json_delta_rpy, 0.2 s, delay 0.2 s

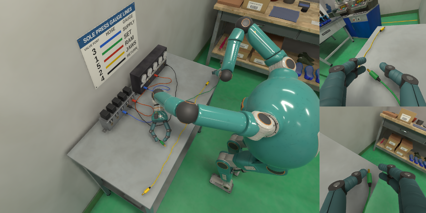R 417 -257 51, 35 -77 -54, -79 -55 28, 26, tips 0 -22 145, 12 21 146, -12 21 147. L 453 437 55, -53 67 -53, 85 45 -28, 30, tips 0 24 145, 12 -23 146, -12 -23 147. Base. Camera 183 845 945, 35 -51 -78, -82 -57 1

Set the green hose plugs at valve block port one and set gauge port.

{"right": {"grip": 0.20}}
